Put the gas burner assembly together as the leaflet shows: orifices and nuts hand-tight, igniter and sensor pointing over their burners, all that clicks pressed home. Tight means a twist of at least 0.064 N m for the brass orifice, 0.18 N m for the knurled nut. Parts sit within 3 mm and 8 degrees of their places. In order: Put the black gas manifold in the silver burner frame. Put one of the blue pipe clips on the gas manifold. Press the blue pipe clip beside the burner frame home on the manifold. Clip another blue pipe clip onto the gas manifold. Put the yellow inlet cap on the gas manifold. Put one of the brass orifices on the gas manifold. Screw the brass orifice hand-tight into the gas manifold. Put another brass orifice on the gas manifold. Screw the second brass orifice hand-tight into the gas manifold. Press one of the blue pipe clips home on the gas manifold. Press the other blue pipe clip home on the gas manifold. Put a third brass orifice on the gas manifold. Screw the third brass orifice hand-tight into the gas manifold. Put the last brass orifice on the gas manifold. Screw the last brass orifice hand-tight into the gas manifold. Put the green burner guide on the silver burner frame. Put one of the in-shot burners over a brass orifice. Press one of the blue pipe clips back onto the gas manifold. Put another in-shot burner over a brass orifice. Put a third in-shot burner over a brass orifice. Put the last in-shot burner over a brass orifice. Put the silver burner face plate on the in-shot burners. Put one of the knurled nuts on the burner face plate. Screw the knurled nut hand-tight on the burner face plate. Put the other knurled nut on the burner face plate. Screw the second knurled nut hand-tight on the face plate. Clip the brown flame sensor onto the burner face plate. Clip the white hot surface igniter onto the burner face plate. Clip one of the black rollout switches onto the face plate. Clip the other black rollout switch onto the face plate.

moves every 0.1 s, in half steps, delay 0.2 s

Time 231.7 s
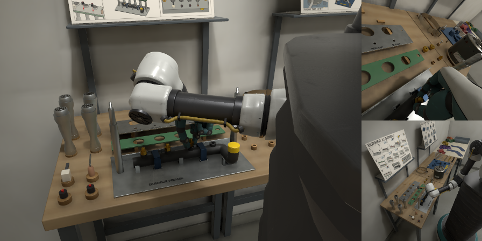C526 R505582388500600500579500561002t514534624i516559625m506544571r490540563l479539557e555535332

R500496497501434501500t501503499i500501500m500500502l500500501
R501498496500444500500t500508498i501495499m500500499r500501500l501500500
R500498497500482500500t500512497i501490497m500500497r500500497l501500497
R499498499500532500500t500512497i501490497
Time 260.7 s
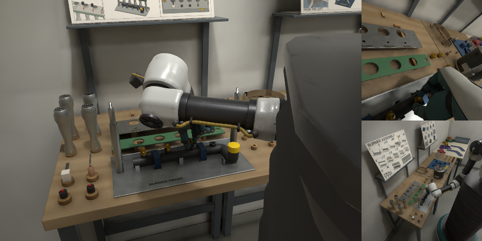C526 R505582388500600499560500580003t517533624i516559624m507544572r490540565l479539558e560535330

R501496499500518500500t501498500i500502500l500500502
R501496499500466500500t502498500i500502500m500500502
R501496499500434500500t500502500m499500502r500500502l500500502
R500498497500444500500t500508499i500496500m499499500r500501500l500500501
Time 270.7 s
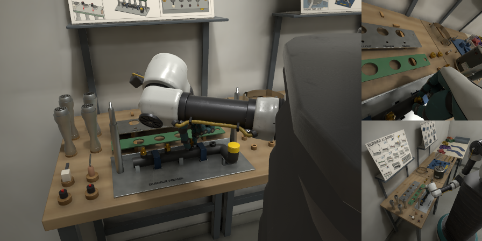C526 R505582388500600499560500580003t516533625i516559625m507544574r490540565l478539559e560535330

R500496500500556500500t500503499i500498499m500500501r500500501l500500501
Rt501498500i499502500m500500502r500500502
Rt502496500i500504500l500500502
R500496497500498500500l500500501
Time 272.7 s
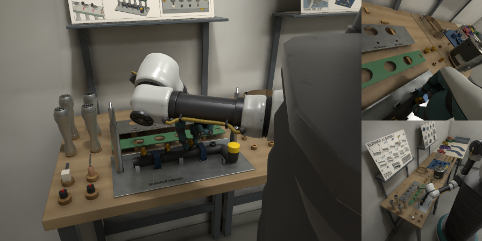C526 R505582388500600499568500574007t514530625i515562626m507543574r490540566l479539560e556535331

R499500499500556500500t500506499i501496499m499500500
R499498499501564499500t500503499i500498499m500500501l500500501
R499496499501538499500t501500500i500499500l500501500
R500496500500492500500t501497500i499502500r500499500
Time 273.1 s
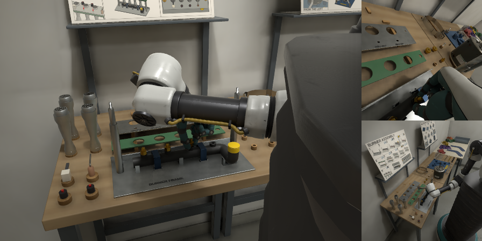C526 R505582388500600499576500565003t514533625i516559626m506543574r490541566l478538560e557535331

R501496499499446501500t501495500i500504500
R501496496500436500500t500503500i500499500
R501498496500460500500
R499498499500508500500
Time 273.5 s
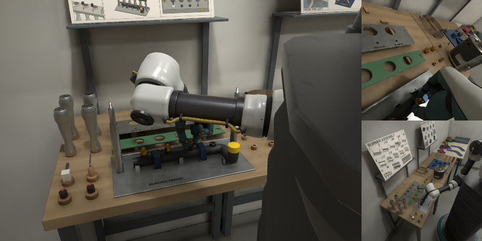C526 R505582388500600499568501573008t515529625i516561625m506543574r490540566l478539560e556535331

R499500499500554500500t500503499
R497498500501564499500t500498499i500504499
R499496501501540499500t500497499i499505499
R500496500500492500500t500497499i499505499
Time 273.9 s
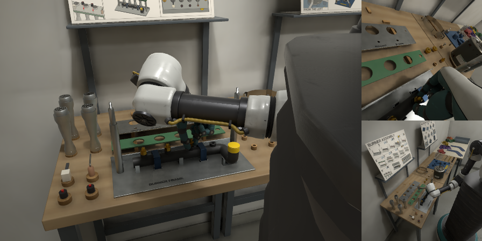C526 R505582388500600499571501571004t515533625i516560626m506543574r490540566l478539560e557535331

R501496499500446500500i499502500
R501496496500436500500t500504500i500497500
R501496496t500504501i500497501
R500498497501508501500i500496501
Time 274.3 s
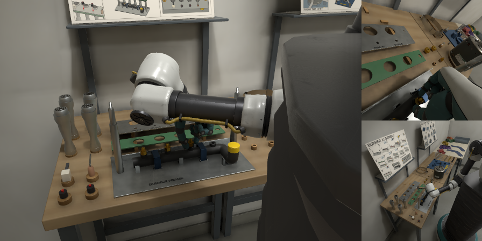C526 R505582389501600499568500573009t515530624i515564625m507543574r490540566l478539560e556535331

R499500499500554500500t500501500i500499500
R497498500500564500500t500500499i500500499
Rt501499499i500502499
R500496500501492499500i500503500
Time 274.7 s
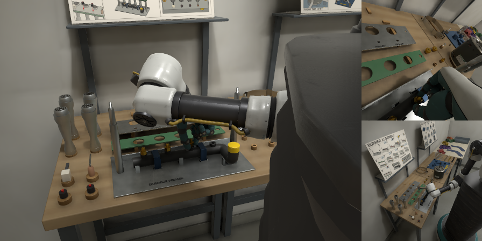C526 R505582388500600499576500566005t515532625i515560626m507543574r490540566l478539560e557535331

R501496499500446500500t500498500
R501496496500436500500t500501500i500499500
R501496496500460500500t500506499i500495499m500500499r500501499l501500499
R500498497500508500500t500502500i500498500m500500501r500501500l501500500
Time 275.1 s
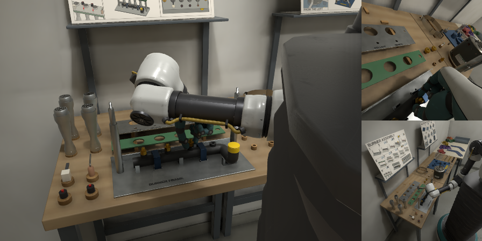C526 R505582389500600500573500569007t515531624i516563625m507543574r490540566l478539560e556535331

R499500499500554500500t500503499i500498499m499500500
R497498500501564499500
R499496501501540499500t500501500i500501500
R500496500500492500500t500498501i499503501r500499500
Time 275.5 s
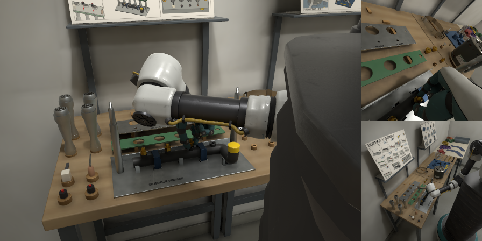C526 R505583388500600499575500566004t515533624i516560624m506543574r490541566l479539559e557535331

R501496499500446500500t500497501i499504501
R501498496500436500500t501501500i500501500
R501496496500460500500t501507499i501495499m501500499r500500499l500500499
R500498497500508500500t501511497i501491497m501500497r500500497l500500497
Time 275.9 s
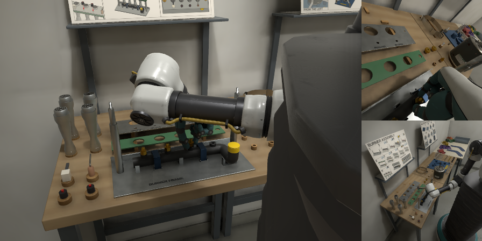C526 R505582388501600500568500574007t515531624i515562625m506544574r490540566l479539559e556535331

R500498500500556500500t500512496i501491497m500500497
R499498501501566499500t500509497i501493498
Rt500504499i500498500m500500501r500500501l500500501
R500496500500492500500t501498500i499503501m500500502r500500502l500500502
